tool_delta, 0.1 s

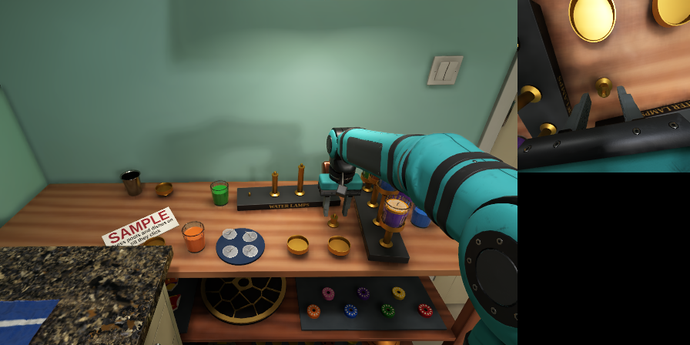R 218 559 678, 0 100 0, -100 0 0, 45. Base. Camera 609, -1 53 85, 100 2 0

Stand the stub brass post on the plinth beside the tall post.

R500500524500500500500 B500500500
